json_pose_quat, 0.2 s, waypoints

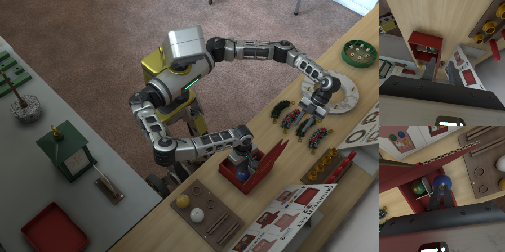R 495 -81 1004, 20 -4 -98, -17 -99 0, 10. L 548 209 1068, 0 -57 -82, 100 1 0, 30. Base. Camera 795 -673 2299, -39 38 -84, 70 71 -1
{"right": {"position": [0.495, -0.081, 1.004], "rotation": [0.010, 0.991, -0.083, 0.104], "gripper": 0.010}, "left": {"position": [0.548, 0.209, 1.068], "rotation": [0.211, 0.672, 0.678, -0.212], "gripper": 0.030}, "base": [0.000, 0.000, 0.000]}

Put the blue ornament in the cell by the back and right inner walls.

{"right": {"position": [0.501, -0.051, 0.991], "rotation": [0.008, 0.991, -0.083, 0.105], "gripper": 0.007}, "left": {"position": [0.548, 0.208, 1.068], "rotation": [0.212, 0.672, 0.678, -0.212]}}
